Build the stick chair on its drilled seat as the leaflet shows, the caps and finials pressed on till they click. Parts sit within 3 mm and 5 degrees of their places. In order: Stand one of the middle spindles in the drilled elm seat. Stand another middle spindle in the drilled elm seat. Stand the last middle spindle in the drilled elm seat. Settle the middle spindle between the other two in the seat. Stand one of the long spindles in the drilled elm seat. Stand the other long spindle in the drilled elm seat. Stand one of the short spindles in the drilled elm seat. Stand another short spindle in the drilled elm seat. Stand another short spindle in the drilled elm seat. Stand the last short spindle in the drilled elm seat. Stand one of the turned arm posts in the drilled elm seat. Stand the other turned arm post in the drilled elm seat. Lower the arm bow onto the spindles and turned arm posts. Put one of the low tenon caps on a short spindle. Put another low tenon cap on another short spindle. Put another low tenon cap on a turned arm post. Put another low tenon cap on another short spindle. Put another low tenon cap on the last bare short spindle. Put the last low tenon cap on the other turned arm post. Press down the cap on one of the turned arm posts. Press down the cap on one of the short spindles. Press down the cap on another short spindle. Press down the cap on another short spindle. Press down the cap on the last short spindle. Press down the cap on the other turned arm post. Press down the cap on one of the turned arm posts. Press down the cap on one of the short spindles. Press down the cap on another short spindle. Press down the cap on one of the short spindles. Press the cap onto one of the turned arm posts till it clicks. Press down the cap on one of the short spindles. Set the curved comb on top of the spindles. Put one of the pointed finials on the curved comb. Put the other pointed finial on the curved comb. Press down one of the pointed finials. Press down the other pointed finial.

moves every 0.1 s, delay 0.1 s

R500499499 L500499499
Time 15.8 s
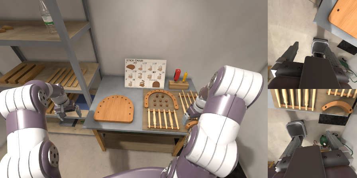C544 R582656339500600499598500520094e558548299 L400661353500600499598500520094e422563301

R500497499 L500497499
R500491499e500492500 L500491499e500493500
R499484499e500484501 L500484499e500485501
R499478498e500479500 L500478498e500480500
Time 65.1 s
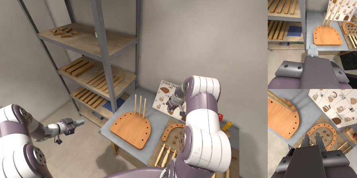C544 R565671371501597524594491533024e550564312 L414676354554557562574503433000e401580296

R545515469497513497500
R544517469498514497500
R544518470498514498500
R543519469498513499500
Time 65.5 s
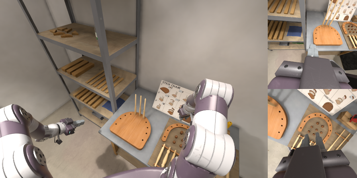C544 R584678358509598519598488513024e559566309 L414676354554557562574503433000e401580296

R542521469498513500500
R542521470499513500500
R542522471499513500500
R541523470498513500500
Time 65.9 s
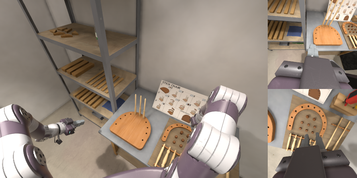C544 R602687345511598515599490494024e570572307 L414676354554557562574503433000e401580296

R541524470499512499500
R541524471499512499500
R540525471499512500500
R539526471499511500500
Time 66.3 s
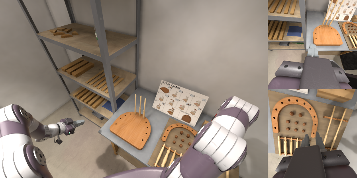C544 R620698333512599511597491476024e583581303 L414676354554557562574503433000e401580296

R539527471499511499500
R539528472498511499500
R537529471496510499500
R537529471495510498500
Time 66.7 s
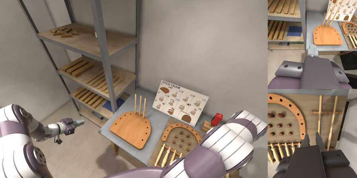C544 R634709322513599508592491463024e595594298 L414676354554557562574503433000e401580296

R537529472494509497500
R536529472493509496500
R533530473493508496500
R529529477493507497500
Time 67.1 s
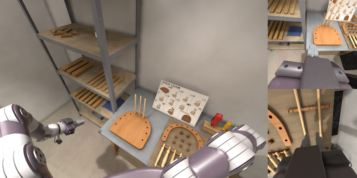C544 R652724309516599495585484450024e603611294 L414676355554557562574503433000e401580296

R519522484
R510515491498502498500
hold
R500501498
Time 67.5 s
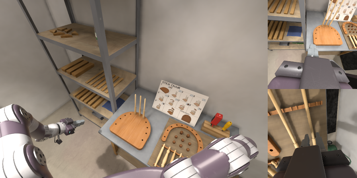C544 R659733303517598489582480447024e605626291 L414676355554558562574503433000e401580296

hold
hold
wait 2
R499499500
hold
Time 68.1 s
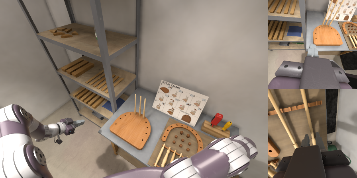C544 R659733303517598489582479447024e605627291 L414676355554557562574503433000e401580296

hold
hold
R501508498
R502518498
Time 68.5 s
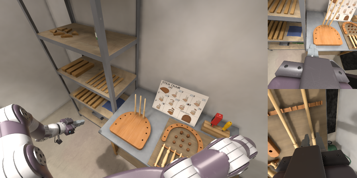C544 R660734303517598489582479447024e605627292 L414676355554557562574503433000e401580296

R503520497
R503516497
R501509498
hold
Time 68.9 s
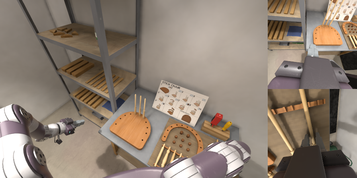C544 R661742303517598488582480447024e604638290 L414676355554558562574503433000e401580296

hold
hold
R500499499500500500475
hold
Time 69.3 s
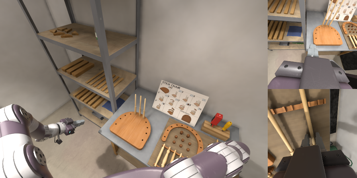C544 R661742303517598489582479447024e604639290 L414676355554557562574503433000e401580296

hold
hold
R499498499
R499492499
R498483500501500500500
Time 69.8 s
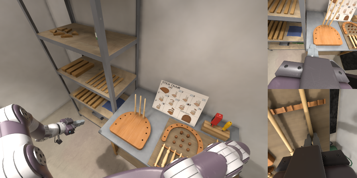C544 R661742303517598488582479447010e604639290 L414676355554557562574503433000e401580296

R490473503503499499500
R480468507506498498500
R469469513511497497500
R461472518513496496500
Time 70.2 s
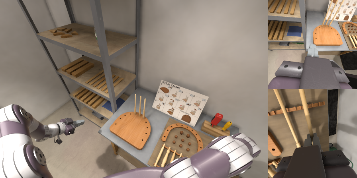C544 R655730305521598496583480447010e604623291 L414676355554557562574503433000e401580296

R458473522512495495500
R457475525511494494500
R457476527509493494500
R457477529508493493500
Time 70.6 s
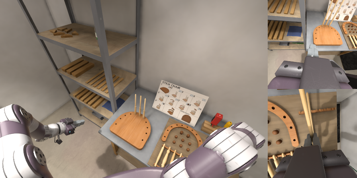C544 R638719316530594515585481451010e595604293 L414676355554557562574503433000e401580296

R457479530508493493500
R457480531508492493500
R458480532509490493500
R458480532510490494500
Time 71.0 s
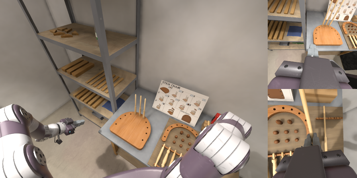C544 R620710329538588529587476458010e582594297 L414676355554557562574503433000e401580296

R456481532510490495500
R456482531511489495500
R455483531512488496500
R454484531512488497500
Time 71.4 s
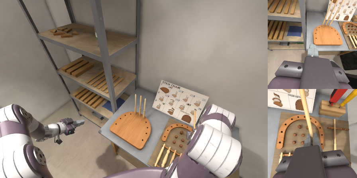C544 R601702343540578548591473468010e570589302 L414676354554557562574503433000e401580296

R454485531512488498500
R453486530512487498500
R451486529513487499500e478503511 Le500500499
R450486528513487500500
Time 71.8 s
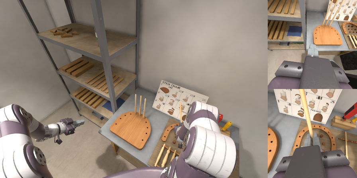C544 R581695357533567567594474480010e558589306 L414676354554557562574503433000e401580296

R450488527513487501500
R450488527513487502500
R449489526513487503500
R448490525513488503500
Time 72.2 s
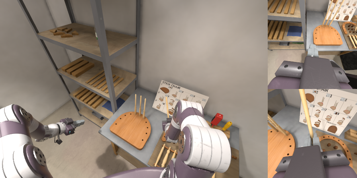C544 R560690369519553583597478492010e548591310 L414676354554557562574503433000e401580296

R448491524512488504500
R448492524512488505500
R448493524512488505500
R448494523512488506500
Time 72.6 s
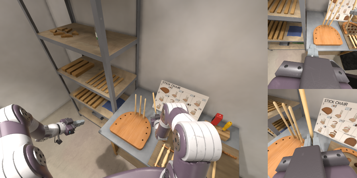C544 R537687381501537593598483505010e538597313 L414676354554557562574503433000e402580296

R448495523512489507500
R449496524511490507500
R450498525511491507500 Le498500503
R452500526510491508500
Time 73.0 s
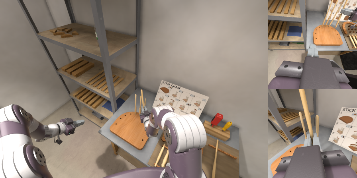C544 R515685392484519597598491518010e529607317 L414676354554557562574503433000e402579296

R455501529509492508500
R459502531509493507500
R468506531507495506500
R478509529504497504500
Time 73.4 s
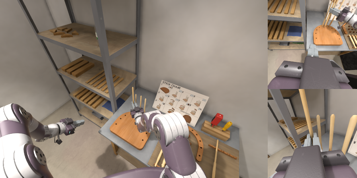C544 R496686406473503596596498527010e521621321 L414676354554557562574503433000e401579296

R488510520
R495509510
R499505503
hold
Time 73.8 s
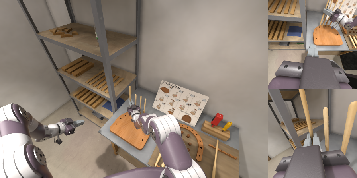C544 R491691414471500596596500529010e519632323 L415676354554557562574503433000e401579296

hold
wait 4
R502499499
hold
hold
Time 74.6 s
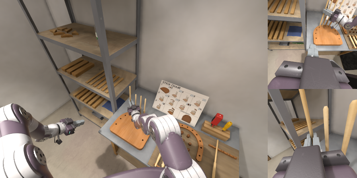C544 R491691415471500596596500529010e519633324 L415676354554557562574503433000e401579296

hold
R501502500
R501506500
R501508499499500500500
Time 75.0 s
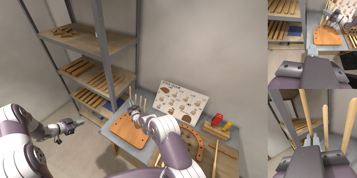C544 R491692415471500596596500529010e519634324 L415676354554557562574503433000e401579296

R501509498
R501512499
R501514499
R501513498
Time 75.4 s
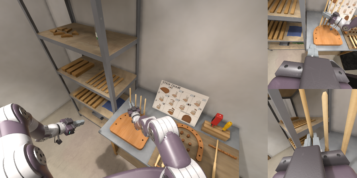C544 R491697415471501596596500529010e519638324 L414676354554557562574503433000e401579296

R501510498
R501505499
hold
hold
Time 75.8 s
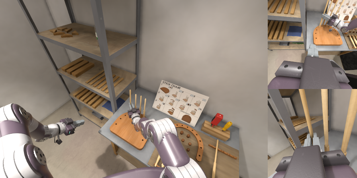C544 R491701415471501596596500529010e519643323 L414676354554557562574503433000e401579296

hold
R501500499500500500515
hold
hold
hold
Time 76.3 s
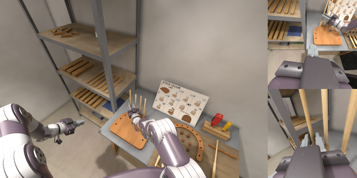C544 R491701415471501596596500529024e519644323 L414676354554557562574503433000e401579296

R501498498
R503498492
R506498484
R515499473498501498500
